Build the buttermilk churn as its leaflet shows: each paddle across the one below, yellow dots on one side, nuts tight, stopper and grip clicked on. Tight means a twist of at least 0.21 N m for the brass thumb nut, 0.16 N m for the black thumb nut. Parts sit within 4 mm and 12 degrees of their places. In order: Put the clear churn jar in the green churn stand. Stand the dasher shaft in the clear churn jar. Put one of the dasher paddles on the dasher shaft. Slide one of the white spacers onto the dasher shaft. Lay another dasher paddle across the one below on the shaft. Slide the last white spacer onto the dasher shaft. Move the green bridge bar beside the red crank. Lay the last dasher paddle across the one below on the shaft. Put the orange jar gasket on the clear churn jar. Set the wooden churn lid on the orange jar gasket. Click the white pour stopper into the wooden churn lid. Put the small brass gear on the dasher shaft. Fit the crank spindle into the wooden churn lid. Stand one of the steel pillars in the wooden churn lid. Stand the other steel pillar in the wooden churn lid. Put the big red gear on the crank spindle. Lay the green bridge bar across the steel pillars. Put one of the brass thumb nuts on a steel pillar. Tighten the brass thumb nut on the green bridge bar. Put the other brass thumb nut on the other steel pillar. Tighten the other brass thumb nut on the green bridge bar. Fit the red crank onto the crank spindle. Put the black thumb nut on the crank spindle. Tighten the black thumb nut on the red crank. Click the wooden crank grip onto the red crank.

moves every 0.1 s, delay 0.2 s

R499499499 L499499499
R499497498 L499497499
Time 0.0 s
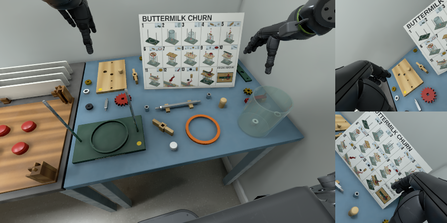C551 R564566349500600500476500597081t513490603i518589604m503590605r489590602l476588586e615515266 L455548344500600499525499403081t513510603i518411604m503410605r489410602l476412586e402512272

R499492498e500493501 L499493499e500494501
R500485498e500485501 L499485498e500486500
R500477499e500477501 L500477498e500478500
R500470499e499473501 L499470498e501473500
R499467499e499472501 L499467498e501472500
R499468498e499472501 L499468499e501472500
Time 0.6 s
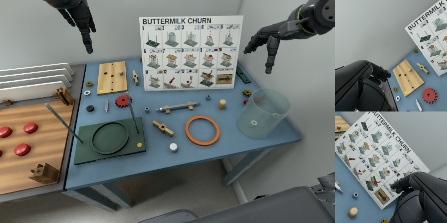C551 R564566349500600500476500597081t513490603i518589604m503590605r489590602l476588586e615515266 L455547344500600499525499403081t513510603i518411604m503410605r489410602l476412586e402512272

R499471498e500473501 L500471499e501473501
R499471499e500472501 L500472499e501473501
R500472499e500472501 L499472498e500473501
R500471499e499472501 L499471498e500473500
R499473498e500473501 L499474498e500474500
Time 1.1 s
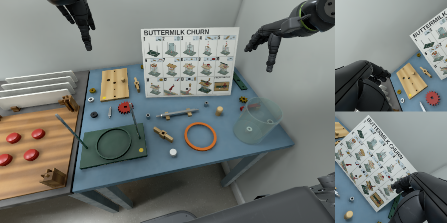C551 R564564349500600500476500597081t513490603i518589604m503590605r489590602l476588586e615513266 L455546344500600499525499403081t513510603i518411604m503410605r489410602l476412586e403511272

R499473498e500474501 L499474499e500475501
R499474498e500474501 L499474499e500475501
R499474499e500474501 L499474499e500475501
R499475499e500474502 L499476498e500475501
R499479499e500475502 L499480498e499476501
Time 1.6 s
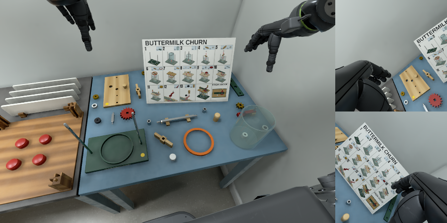C551 R564564349500600500476500597081t513490603i518589604m503590605r489590602l476588586e615514266 L455546344500600499525499403081t513510603i518411604m503410605r489410602l476412586e403511272

R500487498e500483502 L499487498e499484501
hold
hold
hold
L499493498506507500500e494495489
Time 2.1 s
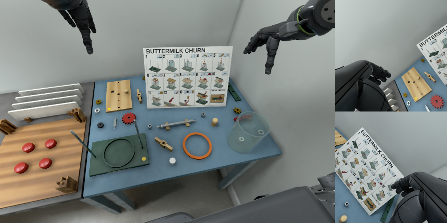C551 R564566349500600500476500597081t513490603i518589604m503590605r489590602l476588586e616515266 L455548344500600499525499403081t513510603i518411604m503410605r489410602l476412586e402512272

R499498498 L499487497513514500500e488491479
L499482495518520500500e480494473
L498480494519522500500e476503475
L498481495519523499500e475511478
L498482496519523499500
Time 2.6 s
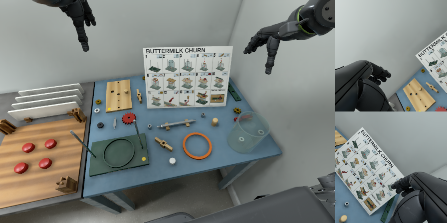C551 R564566348500600500476500597081t513490603i518589604m503590605r489590602l476588586e615515266 L455544344501599513509513401081t513510603i518411604m503410605r489410602l476412586e399510267

L499482497519522499500
L499483497518521500500
L499487497513515500500
hold
hold
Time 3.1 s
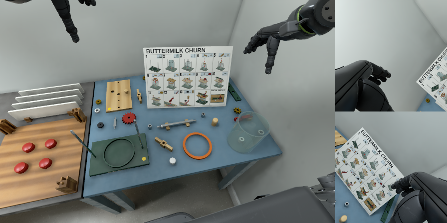C551 R564566349500600500476500597081t513490603i518589604m503590605r489590602l476588586e616515266 L455536344510591539477540412081t513510603i518411604m503410605r489410602l476412586e388517257

hold
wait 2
L499499498
L499499497
L499499497
hold
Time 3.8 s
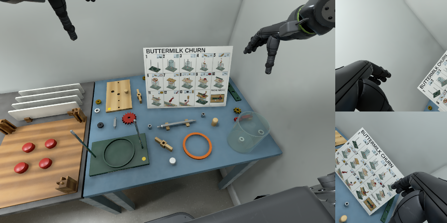C551 R564566349500600500476500597081t513490603i518589604m503590605r489590602l476588586e615515266 L455535344512591541475542413081t513510603i518411604m503410605r489410602l476412586e387518257

hold
hold
B497503499
B488510497
B475520494
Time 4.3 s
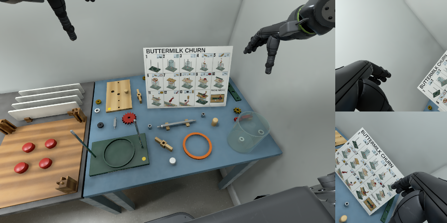C552 R564566349500600500476500597081t513490603i518589604m503590605r489590602l476588586e615515266 L455535343512591540475542413081t513510603i518411604m503410605r489410602l476412586e387518256

B465529491
B459535490
B459536489
B463531491
B473522493
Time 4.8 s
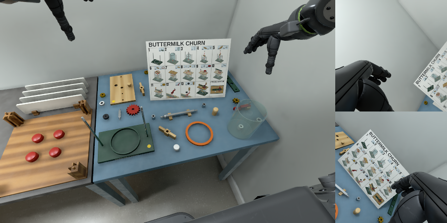C551 R563565348500600500475500597081t513490603i518589604m503590605r489590602l476588586e616515267 L455534343512590541475543413081t513510603i518411604m503410605r489410602l476412586e387518257

B487511497
hold
hold
hold
hold
